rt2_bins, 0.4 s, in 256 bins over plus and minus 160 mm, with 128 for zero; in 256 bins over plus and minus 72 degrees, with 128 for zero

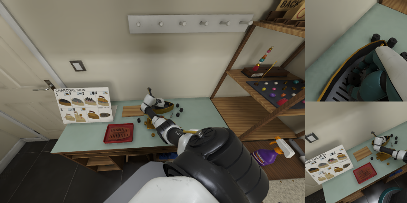R 508 -526 53, 37 -18 -91, -47 -88 -2, 11, tips 15 28 124, 15 64 125, 6 45 63, -10 42 56, -22 42 51. Base. Camera 53 -58 761, 53 -46 -72, -66 -75 0

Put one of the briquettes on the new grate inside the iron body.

0 128 128 128 128 128 128 210 127 117 130 127 139 130 128 128 128 128 128 128 128 128 128 128 128 128
